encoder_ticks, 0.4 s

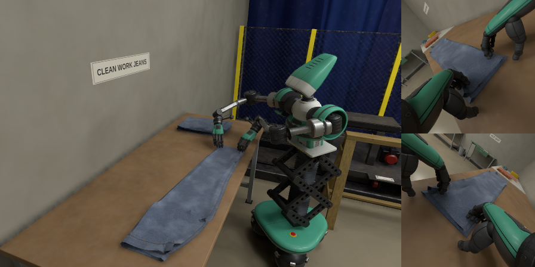R joints 83 69 -87 91 125 -57 -61, 501 -259 823, -9 13 -99, 37 93 9, 60, tips 14 9 125, 21 84 125, 4 84 126, -13 85 122, -28 87 109. L joints 85 -13 -100 93 40 -111 133, 381 -166 823, 15 -6 -99, -88 -46 -11, 59, tips 15 -10 125, 21 -84 126, 4 -84 126, -13 -85 122, -27 -87 109. Torso joints 204. Base. Camera 1186 1329 1620, -29 -87 -39, -95 30 4
2988,2829,1060,3081,3470,1403,1355,60,14,9,125,21,84,125,4,84,126,-13,85,122,-28,87,109,3017,1904,910,3111,2498,791,3561,59,15,-10,125,21,-84,126,4,-84,126,-13,-85,122,-27,-87,109,204,0,0,2048

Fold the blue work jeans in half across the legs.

2976,2818,1056,3064,3474,1411,1340,60,15,9,125,21,84,125,4,85,126,-13,85,122,-28,87,109,2980,1907,915,3098,2456,789,3542,59,15,-9,125,21,-84,126,4,-84,126,-13,-85,122,-27,-87,109,203,0,0,2048
